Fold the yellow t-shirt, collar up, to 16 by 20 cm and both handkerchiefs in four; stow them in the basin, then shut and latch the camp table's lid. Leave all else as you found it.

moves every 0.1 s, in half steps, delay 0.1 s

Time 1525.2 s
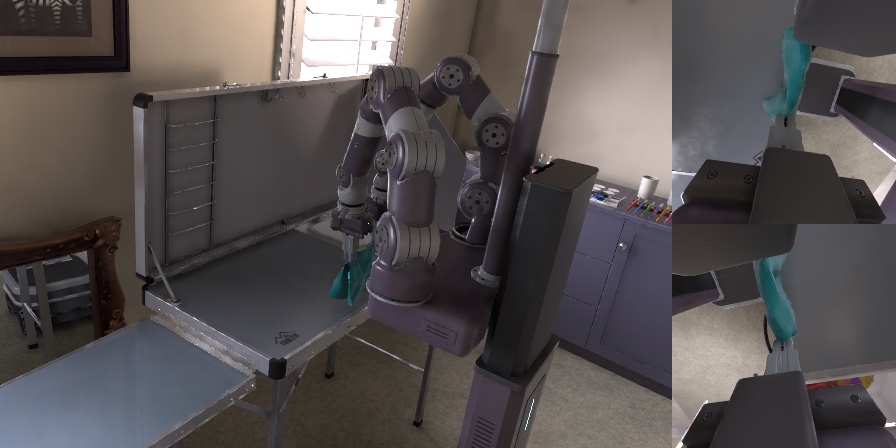C522 R546658614499600499418500558001e576540600 L529660590508599511582500442002e536544547

hold
B500499500
B499495500
B498486500
B497476500
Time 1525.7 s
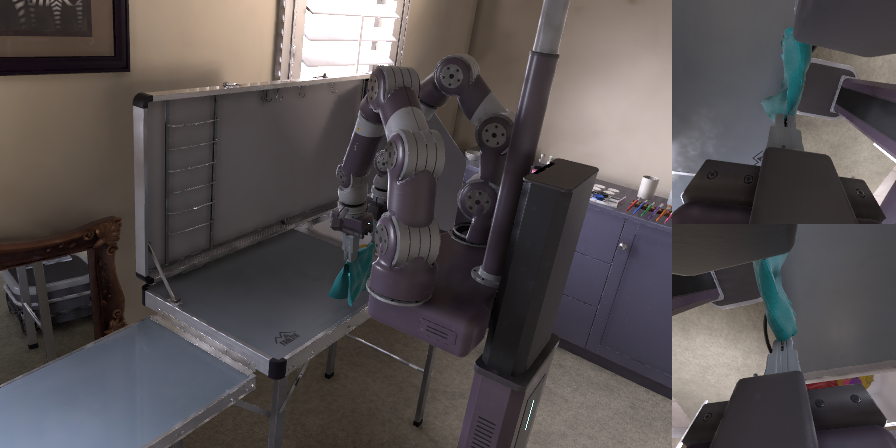C522 R546658615499600499418500558001e578540602 L530660591509599512582500442002e537544549

R506500505 B496467500
B495459499
B494451499
B493445499
B493440499
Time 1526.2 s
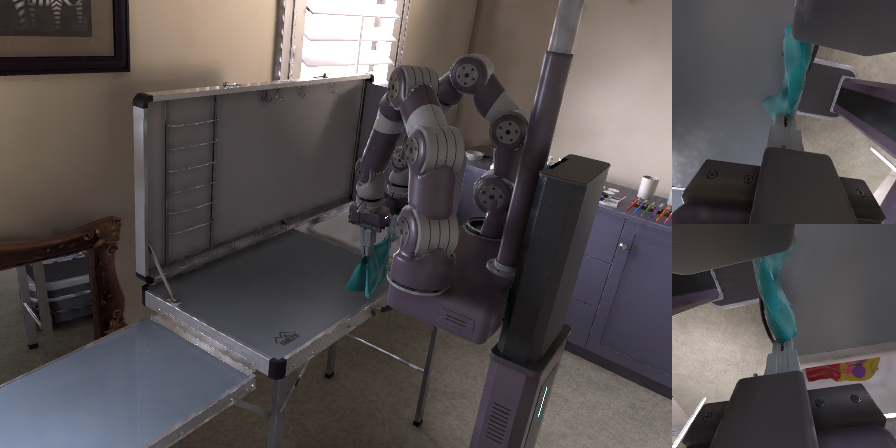C522 R561658631499600499418500558001e594540619 L544660607509599512582500442002e553544566

B492436499
B491433500
B491431500
B492431499
B492434499
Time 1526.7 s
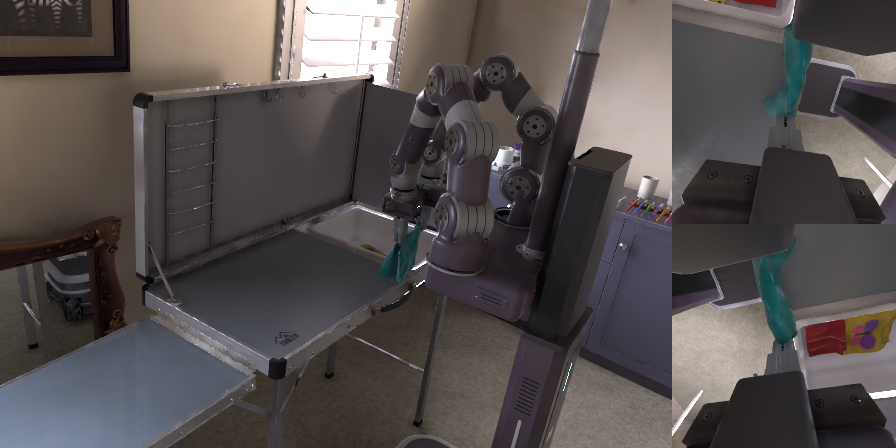C522 R586658658499600499418500558001e619540646 L569659634508599511581500442002e578544593

B492436499
B492441499
B493444499
B494451500
B495458500
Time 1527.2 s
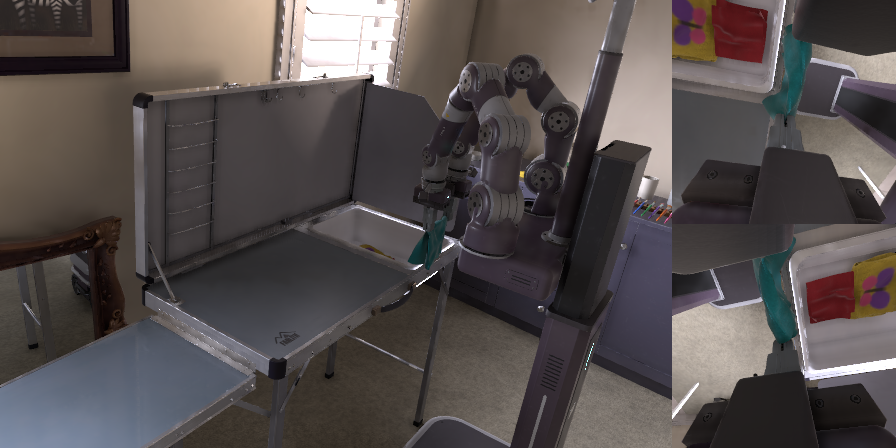C522 R609658683499600499419500558001e641540670 L592659659508599511581500442002e600544617

B496467500
B497476500
B498486500
hold
hold
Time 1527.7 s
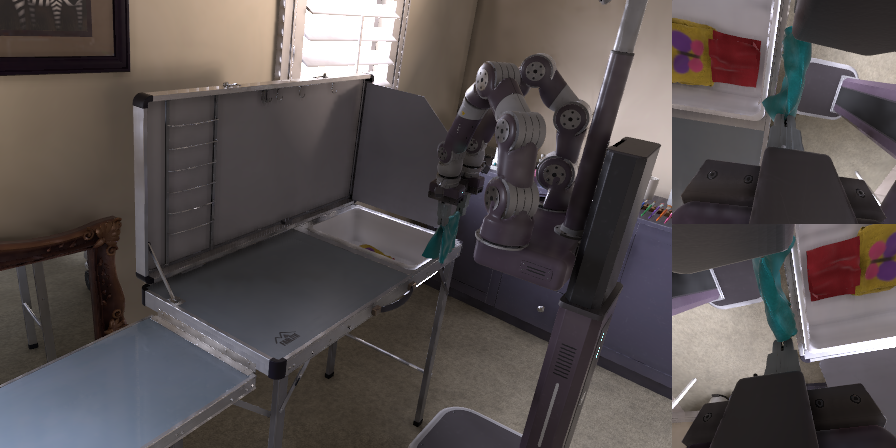C522 R618658693499600499419500558001e648540678 L601659669508599511581500442002e607544625

hold
hold
hold
hold
hold
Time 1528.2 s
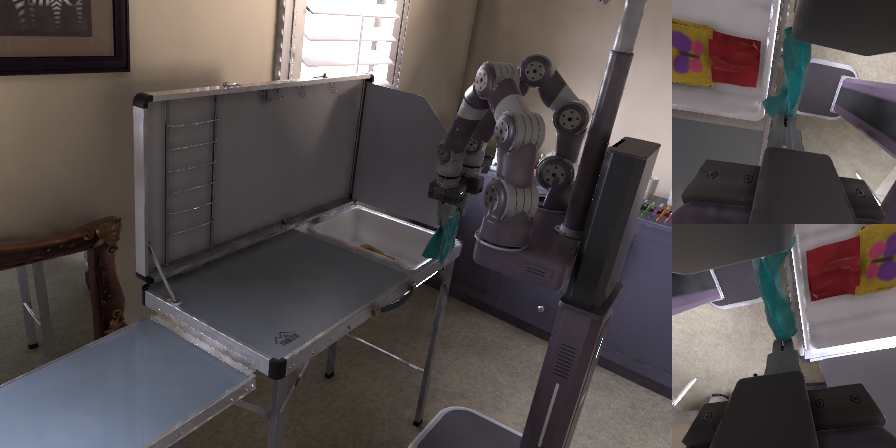C522 R618658693499600499419500558001e648540678 L601660669508599511581500442002e607544625

hold
hold
hold
R511504495 L511504495
R522510490 L523512491
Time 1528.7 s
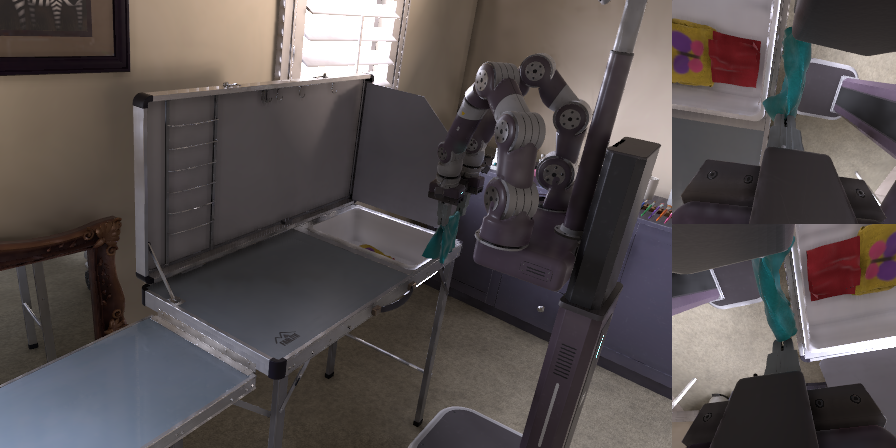C522 R618658692499600499419500558001e648540678 L601660669508599511581500442002e608545625

R526520489 L528520491
R524530493 L524530493500498500500
R518538495500498500500 L517540496
R509542499 L508542502
R495532506 L495532506
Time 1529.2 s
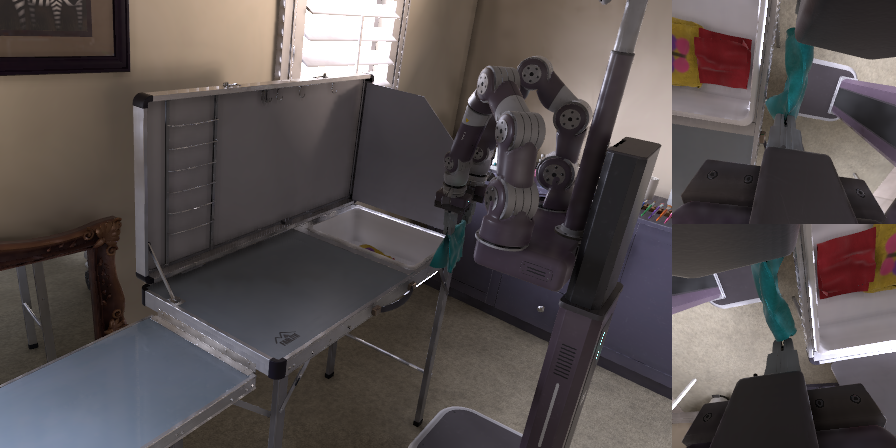C522 R623666691499600499418500558001e644545681 L607668667508599511582500442002e609550631

R482520512 L482520512
R466512521 L466512521
R457512529 L456510528
R457512529 L454512529
R460516527 L459516526
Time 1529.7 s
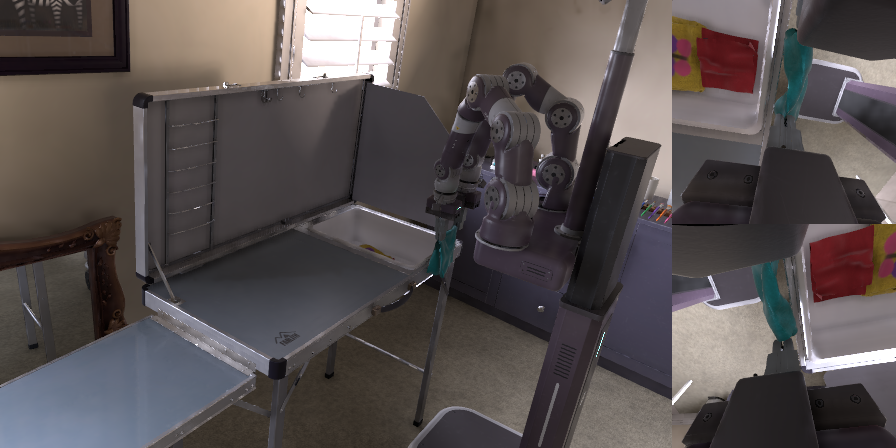C522 R616672696499600499418500557001e637550686 L599673673509599511582499442002e603555636

R467522523 L464522522
R473528516 L471528518
R474534515 L474534515
R476536514 L476536514
R476536514 L476536514
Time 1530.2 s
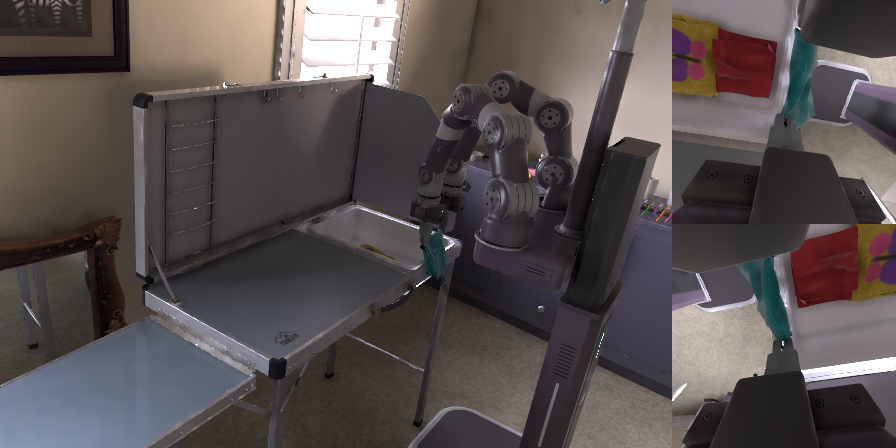C522 R607680702499600499418500558001e629559691 L590681679508599511582499442002e597564642

R476536514 L476536514
R476536514 L474534515
R476534514 L476534514
R477534513 L477536513
R479536512 L477536513
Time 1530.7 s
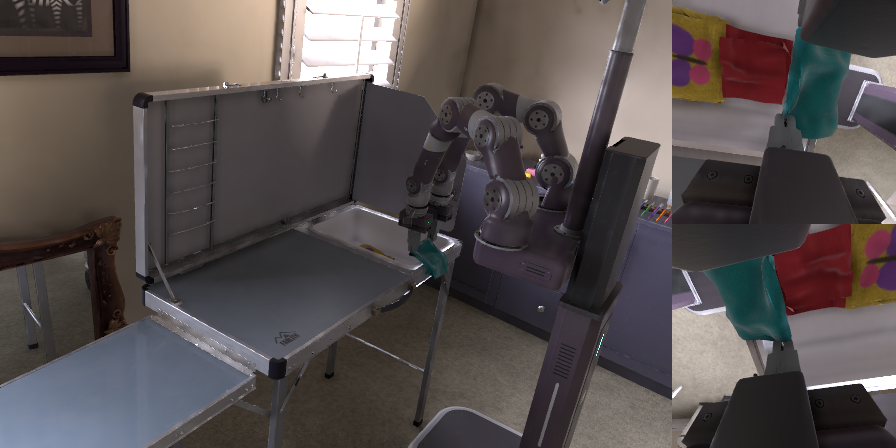C522 R600690707499600499418500557001e622569696 L583692683509599511582499442002e591574647

R479538512 L477538513
R477536513 L477536513
R477534516 L476534514
R475530517 L473530516
R472530519 L471528518
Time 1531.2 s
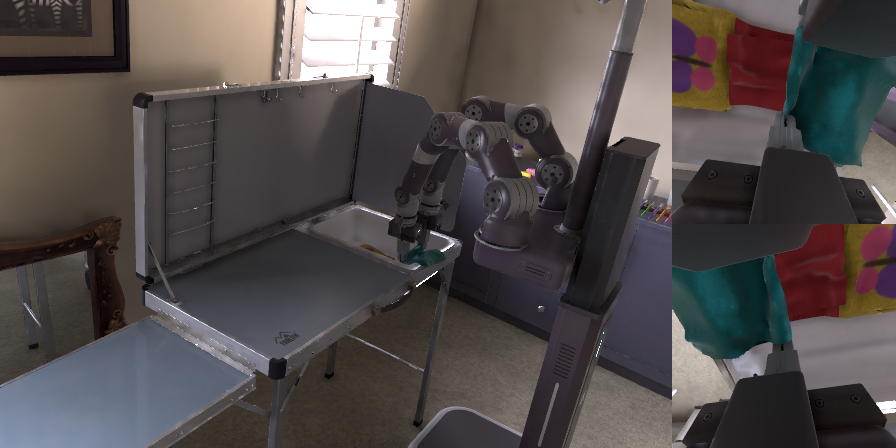C522 R593700711500600499418500557001e617580699 L577702688508599511582499442002e586586650

R470528520 L471528518
R470526520 L469526519
R470526520 L468526520
R469524522 L468524520
R469522522 L468522520
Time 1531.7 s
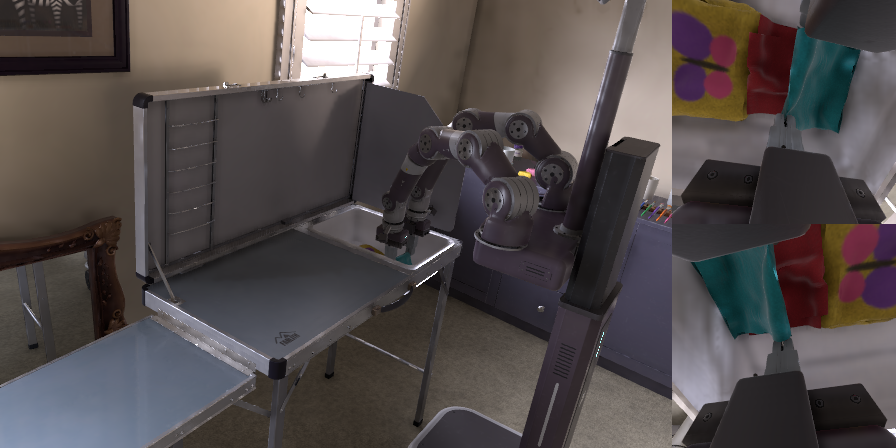C522 R585708717500600499418500557001e613591702 L568710693509599511582499442002e582597652

R474518518 L473518516
R479512512 L479512512
L490504507
R498498501
hold
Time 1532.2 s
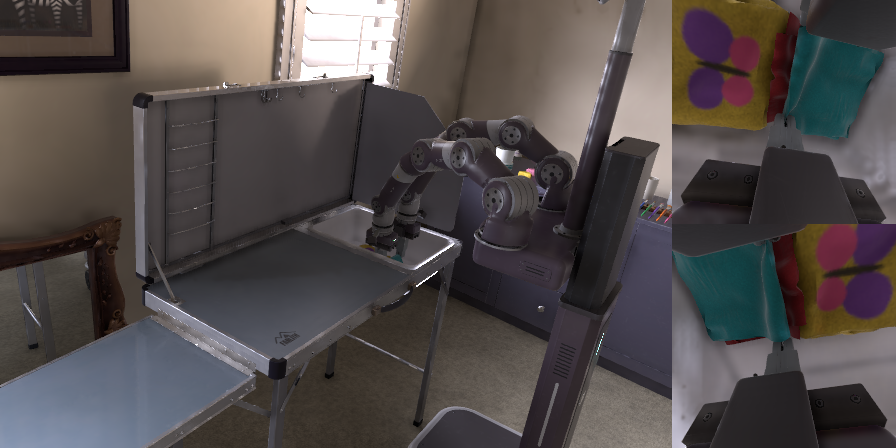C522 R579712721499600499418500557001e612596703 L563714697508599511582500443002e580602653

hold
hold
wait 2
R499500498 L499500498
R497502499 L497500499
R496502501 L496502501
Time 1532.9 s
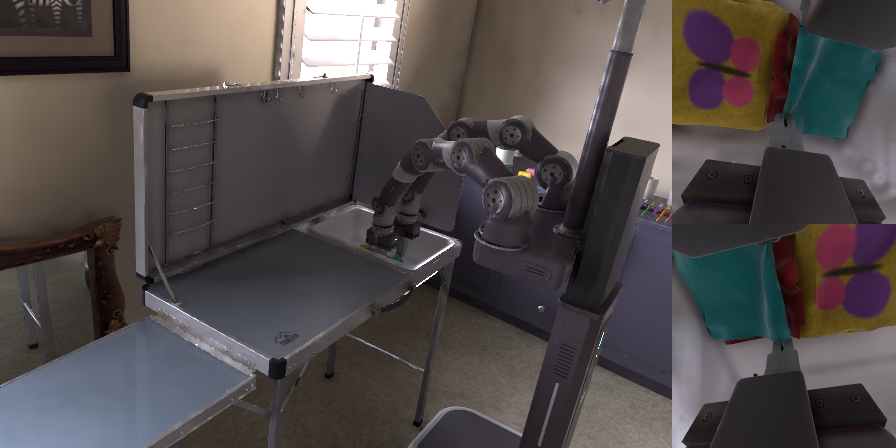C522 R579712721499600499418500557001e611596703 L563714697508599511582500443002e580603653

R496502501498502501500 L497502502
R497502499 L497502502501500502500
R498502501500500500514 L496502501501502502513
R497502502 L497502499
R496502501500500500510 L497502499500500500509
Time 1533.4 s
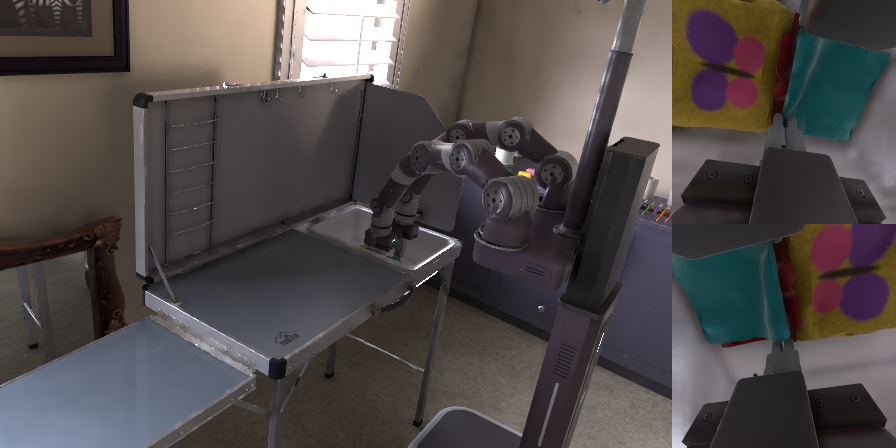C522 R578714722499600498419500558015e611598704 L561715698508599511581500442015e579605653

R497498499 L498498501
R500496500
L499494498
hold
hold
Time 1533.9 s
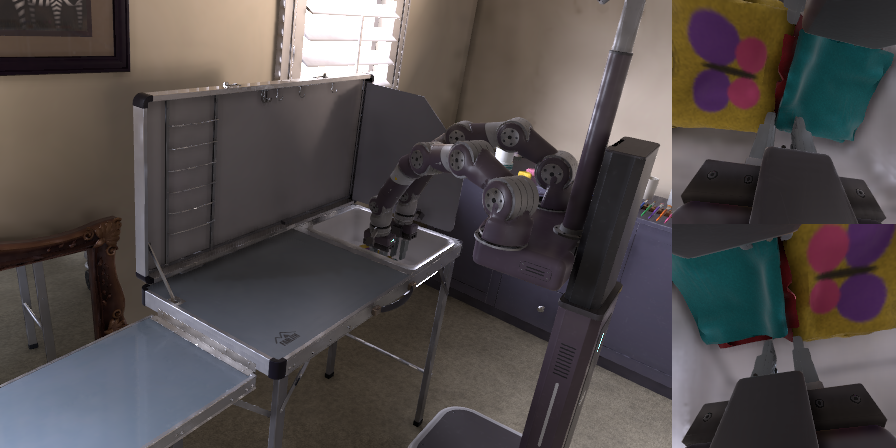C522 R578714722499600498419500558025e611598704 L561715698508599511582500442024e579605653

hold
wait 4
R500484500 L501486497
R499468503 L501470497
R499454503 L499456496502500499500
R501444502 L497446495
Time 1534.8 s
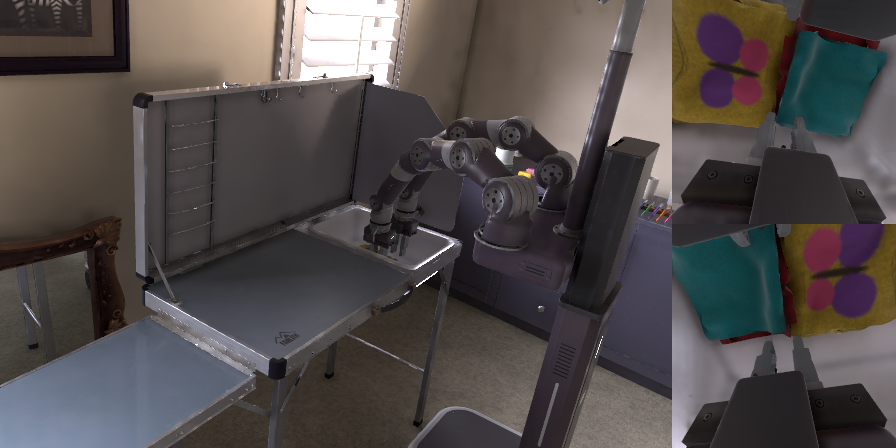C522 R577708723498600498419500558025e612593704 L560710698508599512581500442024e579600652

R504440502502500499500 L497442492
R504440502 L499440491
R506440501 L498440489
R508440502 L498442487
R510442500 L499442484
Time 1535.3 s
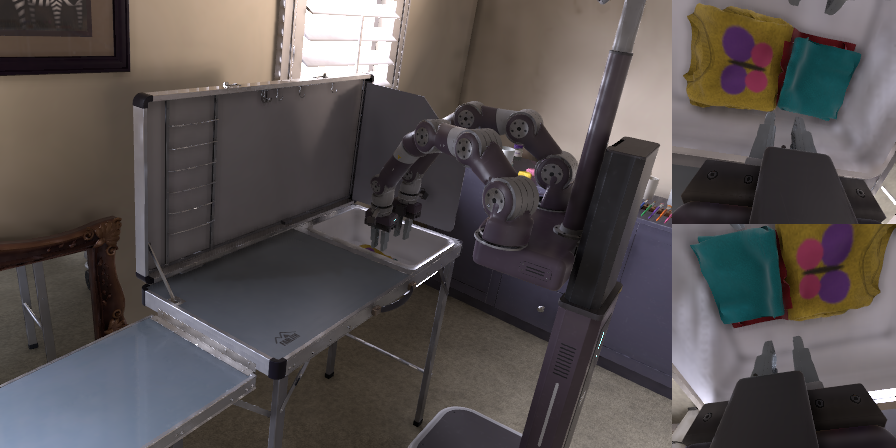C522 R579692724499600499419499558025e616580702 L559694696508599512582501442024e580586649

R510444500 L499442481
R509454499 L500452483
R507464500 L498464487
R504480499 L499480491
hold
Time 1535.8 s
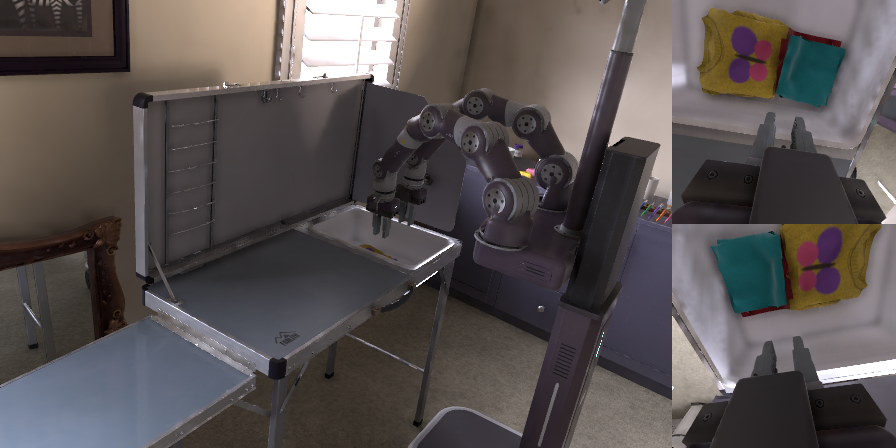C522 R581681724499600499419500558025e619571701 L559683693508599512582500442024e581576645

hold
hold
hold
R502490499e498494501 L502492499e499494503
R502480499e498482501 L502480499e499482503
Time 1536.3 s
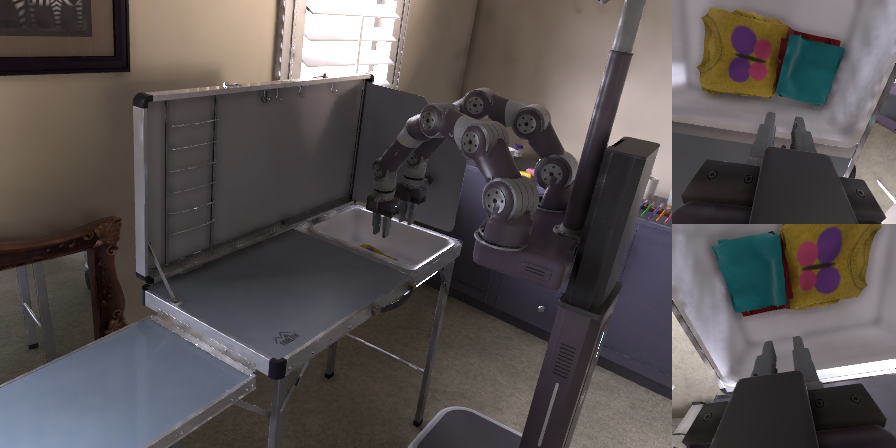C522 R581681724499600499419500558025e619571701 L559683693508599512582500442024e580575645

R502468499e498470501 L501466497e498470501
R501456497e500460500 L501456497e498460501
R501444497e502452499 L502446499e500452500
R502442499e502450499 L502442499e502450499
R502446499e501452502 L501446497e500452500
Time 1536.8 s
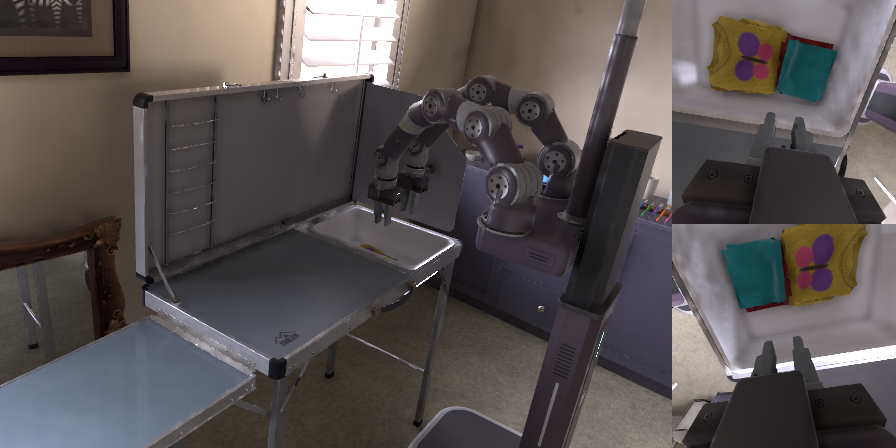C522 R581668724499600499419500558025e620559700 L559670693508599512582500442024e581563645

R502454499e498458501 L501454497e498456501
R501456497e498458501 L502456499e500458500
R501456497e498458501 L502456499e500460500
R501452497e500458500 L502452499e500458500
R503458498e500462500 L501456497e498460501
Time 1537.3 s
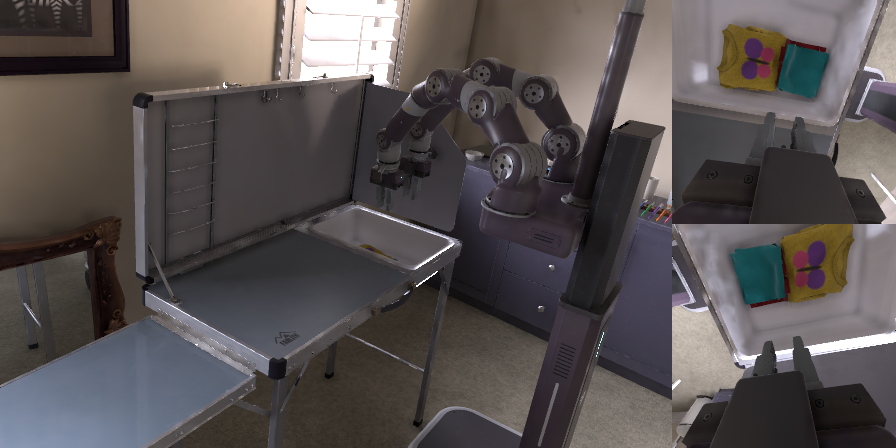C522 R580656724499600499419500558025e620547700 L559658693508599512582500442024e581551644

R502458499e499462503 L501458497e498462501
R502458499e497462502 L501460497e498462501
R502458499e498462501 L502458499e498462501
R501464497e497466502 L502462499e499466503
R501472497e495472503 L502474499e498474504
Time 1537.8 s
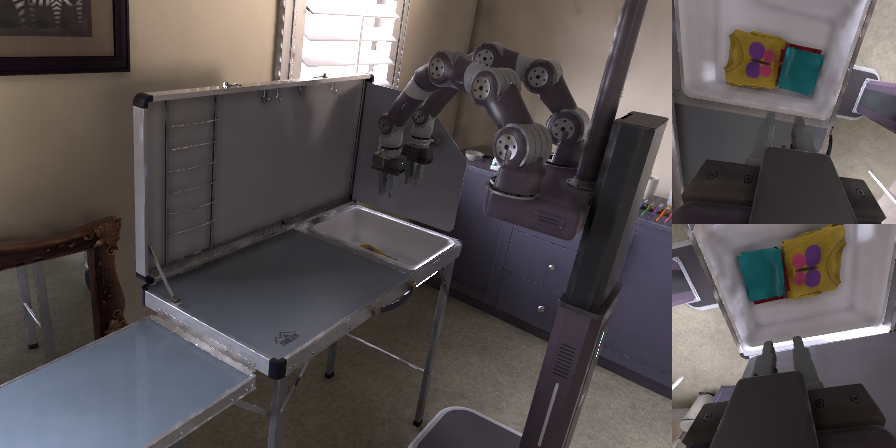C522 R580645724499600499419500558025e620536700 L559647693508599512582500442024e581540645

L501488497
R502496499 L501496497
hold
hold
hold
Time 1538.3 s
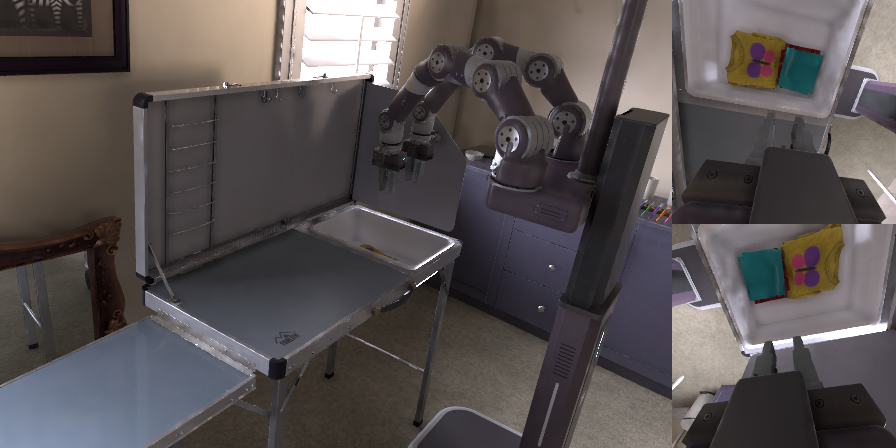C522 R581644724499600499419500558025e619534701 L559646693508599512582500442024e580539645

R522500482502500503497 L499494491501498504504
R545506467503500505492 L494492485500494507510
R564508451506498508500 L490488478500492510500
R575510443508498509494 L485486471499492513516
R575512446508500509500 L486488469500492514500
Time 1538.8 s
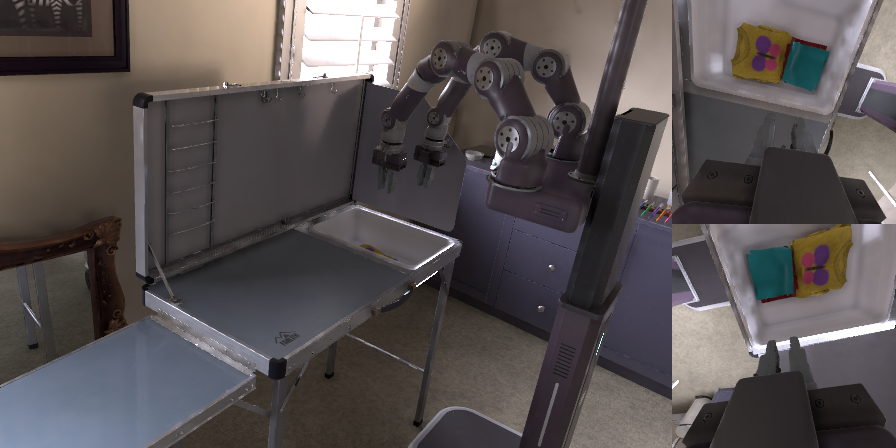C522 R593646715493600503418493557011e625528696 L556644689501599512584506446036e581535643

R570512450508500509500 L485490467500490514506
R561508458507500507500 L482490466502486513500
R554506463506500508497 L481492465508482512500
R556506471506500508500 L482492464512478511500
R558508479507500507500 L482492459514474510500
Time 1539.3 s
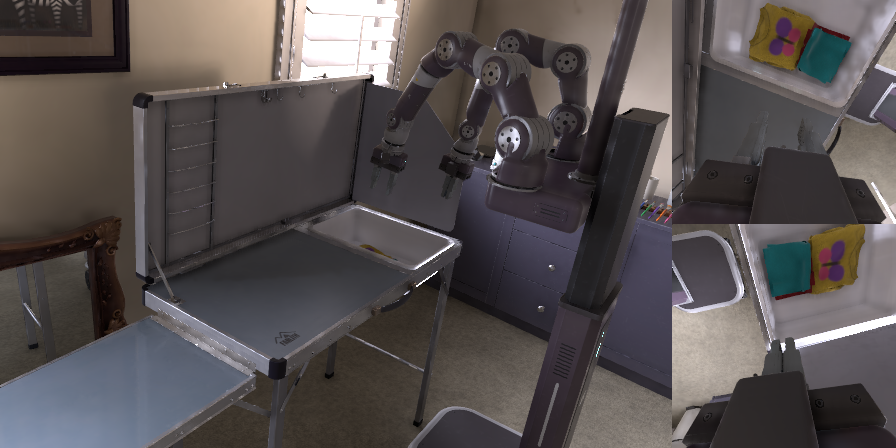C522 R609649705484598509420482556006e636527689 L551642680487598517590519460042e582529637

R559508486507500507500 L482492459517474510500
R555506496506500508494 L479494459517474510500
R551504504506500508500 L477494460517474510500
R548504510507500507500 L476494461518474509500
R545502515507500507500 L477492460517474510500
